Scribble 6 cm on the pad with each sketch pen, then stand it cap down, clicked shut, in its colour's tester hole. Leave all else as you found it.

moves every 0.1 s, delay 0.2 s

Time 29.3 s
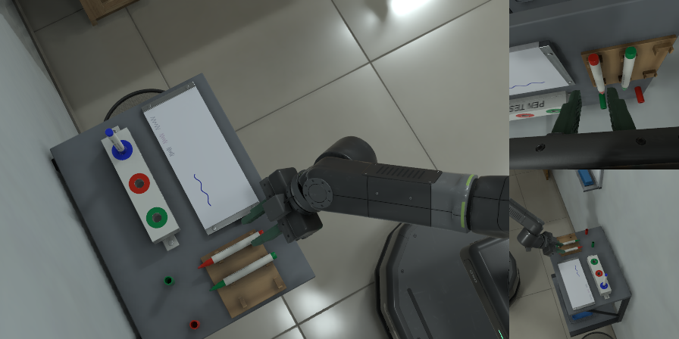C576 R498779292440573467546498411030e596672284

R501500500
hold
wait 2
R496505497
R492512495
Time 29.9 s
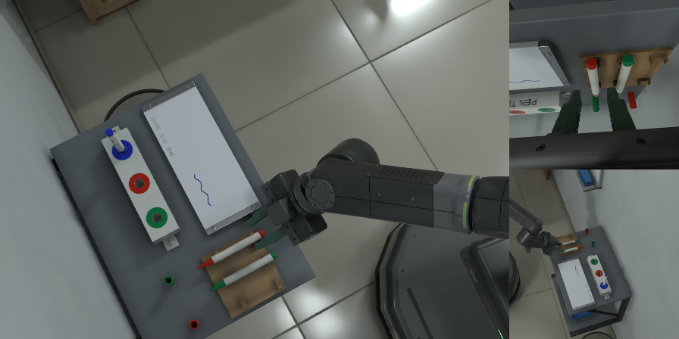C576 R498780292440573467548500413030e596672284

R490517493
R489516493
R490514494
R493511495
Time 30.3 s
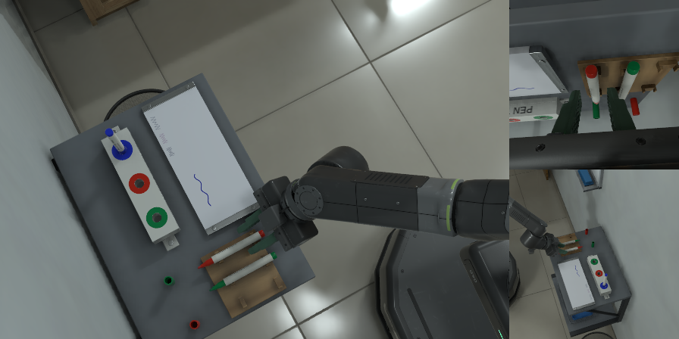C576 R493786289440573467548500413030e589675284

R497506497
hold
hold
R501499500500500500470
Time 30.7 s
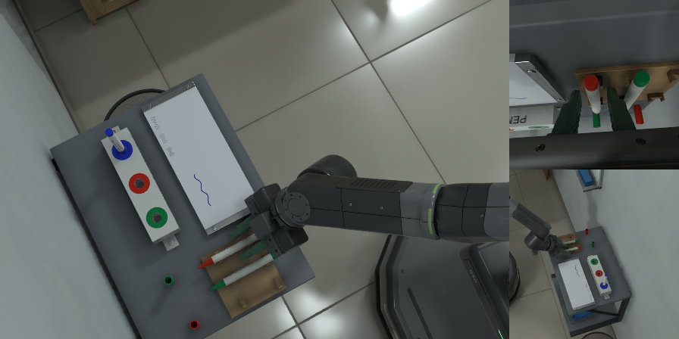C576 R491790288440573467548500413030e586677284

hold
hold
hold
hold
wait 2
